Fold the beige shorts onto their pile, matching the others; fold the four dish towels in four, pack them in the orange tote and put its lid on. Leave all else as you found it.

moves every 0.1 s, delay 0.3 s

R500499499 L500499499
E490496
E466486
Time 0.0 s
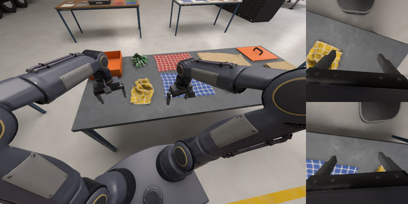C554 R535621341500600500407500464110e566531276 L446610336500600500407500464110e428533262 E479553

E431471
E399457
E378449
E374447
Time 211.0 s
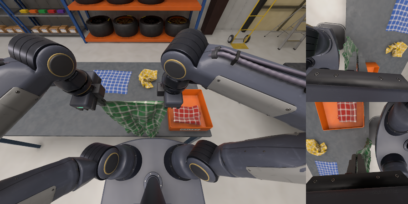C558 R513585303500598518500518402003e580531252 L450586302500598518499482598002e416539222 E500558

R503525511 L498524511
R504525513499501499500 L498524513499500501500
R504524515498501499500 L498524515499500500500
R503525517 L497525518498500500500
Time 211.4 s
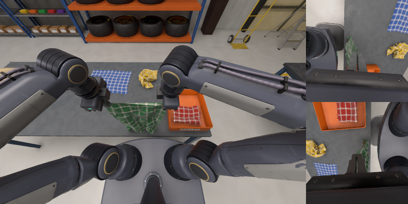C558 R513595307500598518500518402003e579530254 L450595306499599517500483599002e416537225 E500558

R503526520498501499500 L497525520
R504526522 L498526522499500501500
R504526524498501499500 L498526524499500501500
R504527525 L498526526498500501500
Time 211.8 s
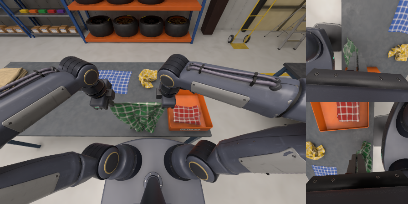C558 R514604314500599516500516401003e575529258 L450605313500599515500485599002e417534233 E500558

R503528527498500499500 L497527527
R503527527 L498527528499500500500
R504527527499501499500 L498526528499500500500
R504526527499501499500 L497525527
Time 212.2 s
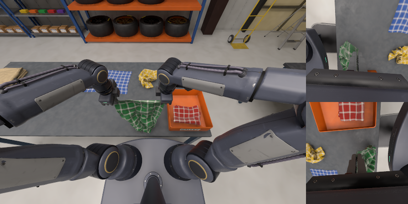C558 R514615324500599513500513401003e570528267 L450615323499599513500487599002e419531247 E500558

R504526527498501500500 L497526527499499501500
R503526527 L497526527498499501500
R504526526499501499500 L498526526
R504526524499500499500 L497525525499500500500
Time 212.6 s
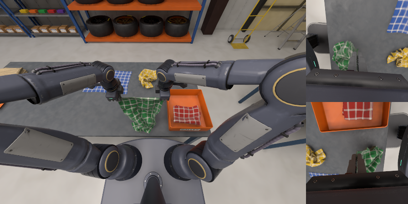C558 R514626336500599511500511401003e564530279 L450626335500599511500489599002e421530264 E500558

R504525524498500499500 L497525524499500500500
R503525524498501499500e486513528 L497525524
R504526524 L497525525499500501500
R503526524499501499500 L497525525498500501500
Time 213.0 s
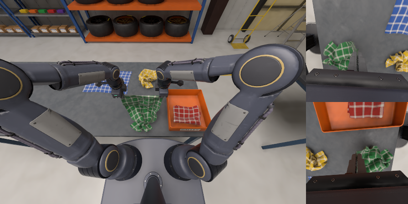C558 R514636347500600509500509400003e559534291 L450636346500600508500492600002e423533280 E500558

R504526523498501499500 L497525524
R504525524 L497525524499500500500
R504525524498500500500 L497525524498500500500
R504525524 L497525524
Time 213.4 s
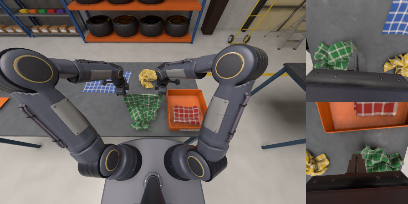C558 R514647357500600507500507400003e554541302 L450647356499600506500494600002e425539294 E500558

R504526524498501499500 L497525524498499501500
R504524523 L497524523
R504523522498501499500 L497523523499500501500
R504522521 L497522522499500501500
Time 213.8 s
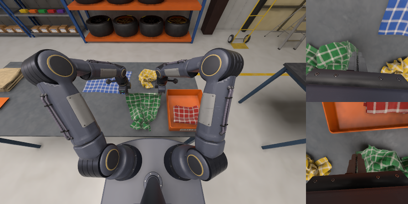C558 R514657367500600504500504400003e551549313 L450657366500600504500496600002e427548306 E500558

R503522521498500499500 L496521522498500501500
R503520520 L496520520
R504519519498501499500 L496519519499500500500
R504518518 L497518518499500500500
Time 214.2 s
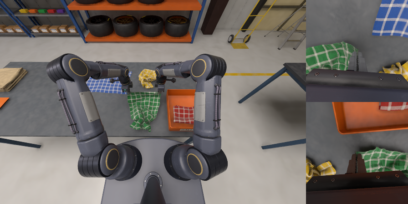C558 R514666377500600502500502400003e548560322 L451666376499600501500499600002e429557317 E500558

R504517517499501500500 L497517518499500501500
R504517517499500500500 L497516517499500501500
R503516516498500499500 L496516516498500501500
R503516516 L496516517
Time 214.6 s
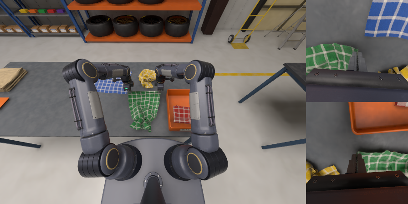C558 R514674385501600499500499400003e546570328 L451674384500600499500501600002e430567324 E500558

R503515515499501499500 L496515516499500501500
R504514514499501499500 L497514515499500500500
R504513514498500499500 L497513514499500500500
R503512513 L496512513499500501500
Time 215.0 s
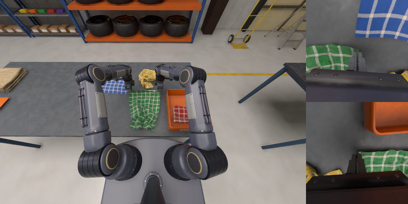C558 R514680392500600497500497400003e544581332 L451681391500600497500503600002e433577329 E500558

R503508507 L496507507
L497503502
hold
R504500498
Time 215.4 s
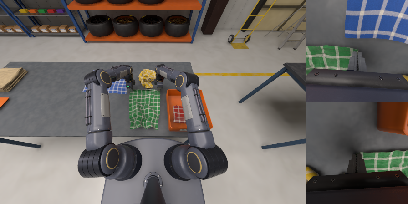C558 R514686398501600495500495400003e541592335 L451686397500600495500505600002e435587333 E500558

R504501499499501500517 L496500499500500500517
hold
R503500498500501499500
hold
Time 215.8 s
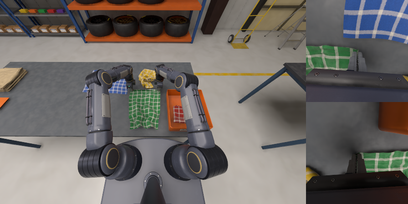C558 R514686399501600495500495400003e541593335 L451686398500600495500505600002e436588334 E500558

hold
hold
R499500504504500500500 L502499505504500500500
R498499508507499501500 L502498511507500500500
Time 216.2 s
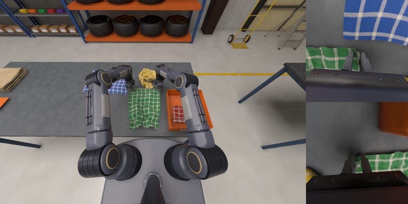C558 R515686399501600495499495400020e541593335 L450686398500600495500505600019e435588334 E500558

R498498508509499501500 L502497512509500500500
R499495506510500501500 L501495508510501500500
R499489503509500500500 L501489503509501500500
R500481500507500500500 L501481500507500500500
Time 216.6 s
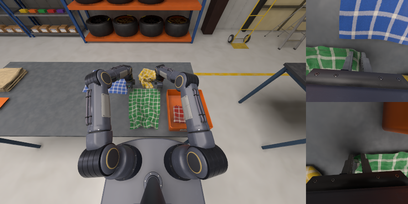C558 R514686401500600501500501400020e541592335 L450686401500600501500499600019e435588334 E500558

R500476497506500500500 L501475498507500500500
R501474495506500500521 L500474496506500500521
R500477489503500500500 L500478489
R499481482499500500500 L501482483499500500500
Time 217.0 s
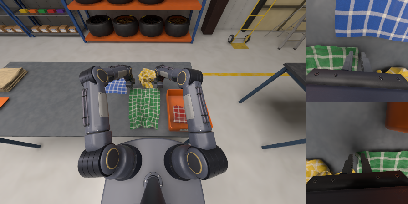C558 R514681402500599513500513401020e542584333 L450681402500599513500487599019e434581331 E500558

R499486473 L502485473
R498487465497500500500 L503486464497500500500
R497486455 L503486455497500500500
R497488451497500500500 L503488451497500500500
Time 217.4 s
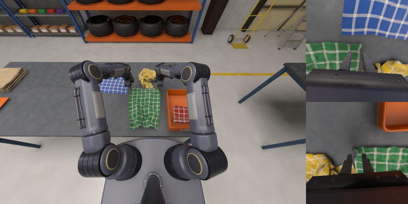C558 R513672397500599515500515401032e544573329 L450672398500599516501484599035e432571327 E500558

R497490447497500500500 L504490447
R497492447497500500500 L504492447497500500500
R497494446497500500500 L504494446497500500500
R497496448497500500500 L505496448497500500500
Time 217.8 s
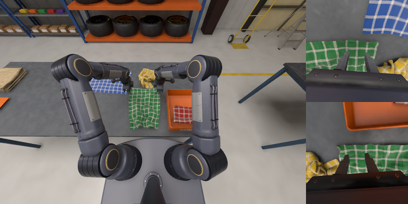C558 R512668379500599512500512401041e545561322 L452667379500599512500488599040e430558318 E500558

R497498451497500500500 L505498451497500500500
R497500454 L505500454497500500500
R497503455497500500500 L505502455497500500500
R497504453497500500500 L505504453497500500500
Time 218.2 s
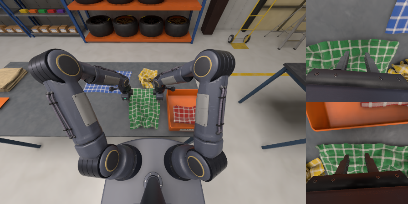C558 R511665358500600509500509400041e545550313 L453665358500600509500491600040e430548309 E500558

R497505453497500500500 L506506453497500500500
R496507452497500500500 L507507452497500500500
R496509453497500500500 L507509453
R497511452 L507511452498500500500
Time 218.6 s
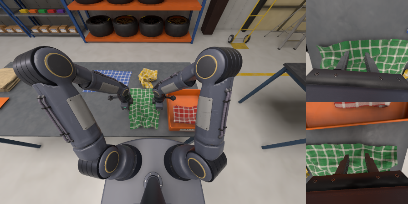C558 R509667339500600505500505400041e544545307 L455667339500600505500495600040e431543302 E500558

R497513450498500500500 L507513450497500500500
R497513454497500500500 L506512454497500500500
R498509470 L504508470
R500503489 L502503489
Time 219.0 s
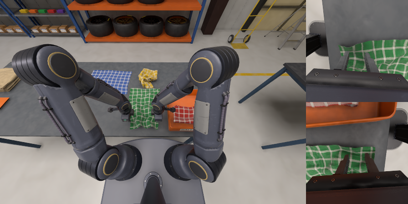C558 R508671320500600502500502400041e537542302 L458671320500600502500498600040e436539299 E500558

hold
hold
hold
R500499499 L501499499
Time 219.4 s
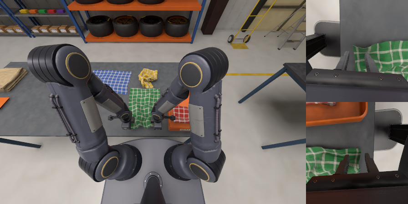C558 R507674310500600500500500400041e530541300 L459674310500600500500500600040e445539300 E500558

Re504501496 Le494502495
R500499499e508503494 Le489504491
R500498499e512504493 L500499499e485505487
Re514505493 Le484506485
Re515507491 Le483508482
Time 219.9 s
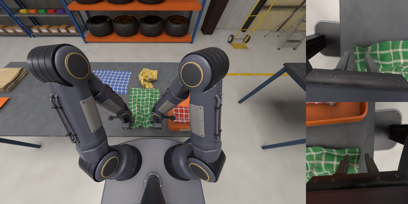C558 R507674310500600500500500400041e531541300 L459673310500600500500500600040e444539300 E500558

Re517509490 Le483510479
Re518510488 Le483512477
Re519512487 Le484513476
Re519513487 Le485515475
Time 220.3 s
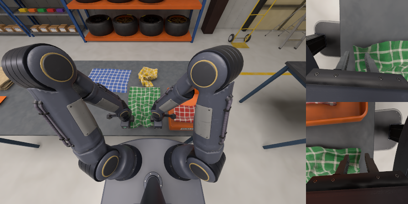C558 R507668310500600500500500400041e536538296 L459668310500600500500500600040e438536294 E500558

Re518514487 Le487516476
Re517514486 Le489516476
Re516515486 Le490517477
Re515516486 Le491518477
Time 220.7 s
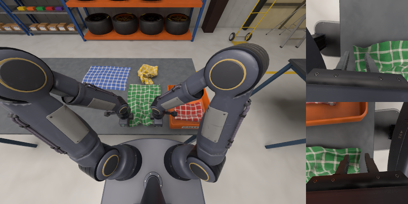C558 R507659310500600500500500400041e543534291 L459659310500600500500500600040e431532284 E500558

Re514516487 Le492518479
R500500500e512515489 Le494517482
Re509513490 Le495515485
R501501499e507511492 Le496512489
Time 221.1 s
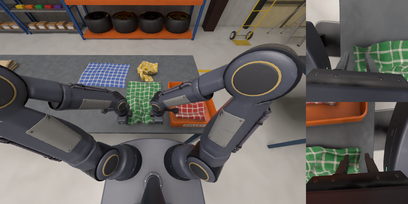C558 R507650310500600500500500400041e550531285 L459650310500600500500500600040e427530274 E500558

Re506508494 L500500499e497510492
L500501499e498507495
Le500504498
R500500499
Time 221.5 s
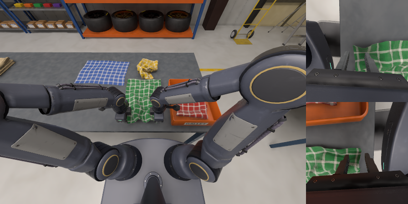C558 R507643310500600500500500400041e554530281 L459643310500600500501500600040e424530267 E500558

hold
hold
R498509500500502500500 L502509499500498501500
R496517500500504500500 L503517500500496501500
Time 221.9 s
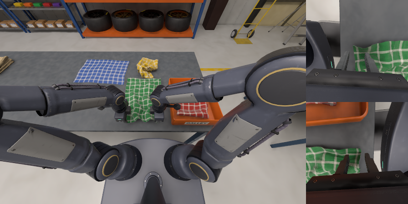C558 R507641310500600500500500400041e555529280 L459641310500600500500500600040e424529265 E500558

R495521500500504500500 L503520500500495500500
R496519500501505500500 L503518500500495500500
R497515500501505500500 L502516499500495500500
R498513499500504501500 L502513500500496500500
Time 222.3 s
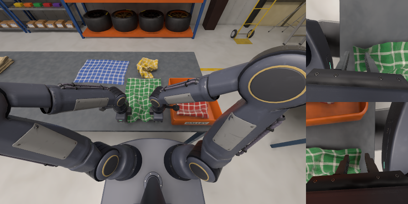C558 R506645310500600499497499400041e552530283 L460645310499600500498500600040e425530269 E500558

R499510499500503501500 L501511500
R500509499 L501509499501499500500
R501507499 L500507499
R501506499 L500505499
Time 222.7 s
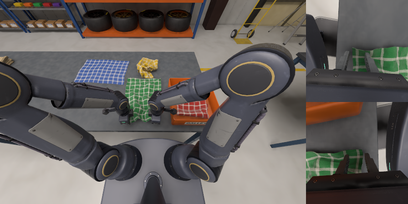C558 R504652310500600500491500400041e547532287 L461652310499600499491501600040e429531277 E500558

hold
hold
hold
R501502499500500500496 L500502499499500500496
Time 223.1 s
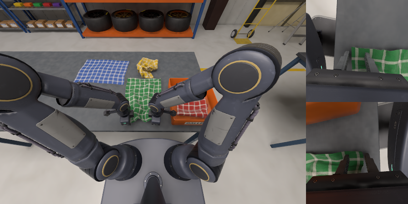C558 R504655310500600500489500401040e545533289 L461655311499600500490500599040e430531280 E500558

hold
hold
R500502499
hold
hold
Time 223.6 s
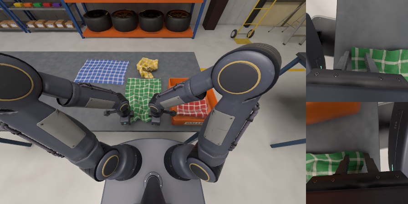C558 R504655311500600501489501401037e544532289 L461655311499600500490500599040e430531280 E500558

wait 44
R500502499499500500494 L500502498499500500494
hold
hold
hold
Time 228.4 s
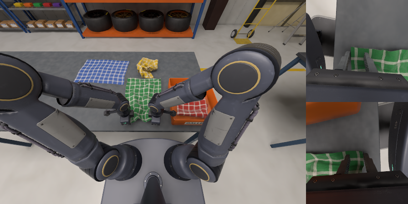C558 R504655311500600501489501401036e544532288 L461655311499600500490500599036e430531280 E500558

hold
hold
R501502498499499500496 L500502498499500500496
hold
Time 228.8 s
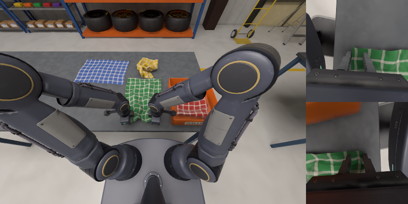C558 R504655311500600501489501401031e544533289 L461655311499600500490500599031e430531280 E500558

hold
hold
R501502498499501500495 L500502498500500500495
hold
hold
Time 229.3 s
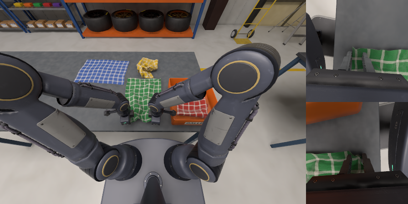C558 R504655311500600501490501401027e544533289 L461655311499600500490500599027e430531280 E500558

hold
R501502498500500500496 L500502498499501500495
hold
hold
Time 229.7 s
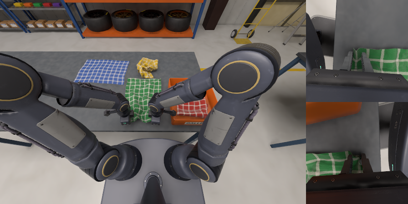C558 R504655311500600501489501401022e544533289 L461655311499600501489499599023e430531280 E500558

hold
R500502498499500500495 L500502497499500500496
hold
hold
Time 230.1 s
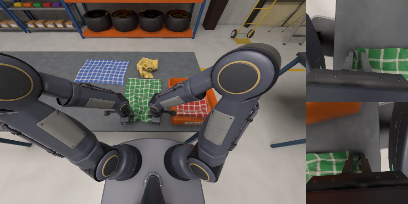C558 R504655311500600501489501401019e544532288 L461655311499600501490499600018e430531280 E500558

L500502498
R501503498499500500493 L500502498499500500493
R501503498499500500493 L500502498499500500493
hold
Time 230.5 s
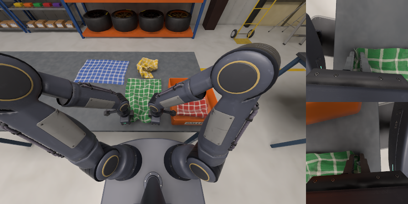C558 R504655311500600501489501401014e544533289 L461655311499600501490499600014e430531280 E500558

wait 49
R502498497499497500500 L498498496500503499500
R504494495499494500500 L496494495500505499500
R505491495500492500495 L494491495499507500495
R504490496500493500500 L494490496499507500500
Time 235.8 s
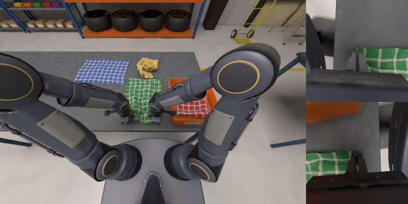C558 R504655311500600501489501401006e544533289 L461655311499600500490500600005e430531280 E500558

R505490497500495500500 L494489497
R506490497 L493490497
R506490497 L492490497
R506490498 L491490498
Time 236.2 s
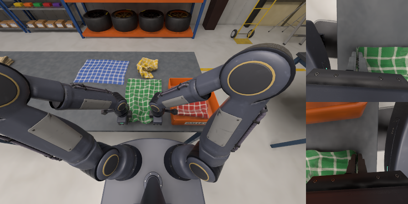C558 R506652309500600500499500400004e548532287 L458652309500600499499501600003e427531275 E500558

R506491499 L491491499
R506492499 L493492499
R505494499 L494494499
R505495499 L496495499
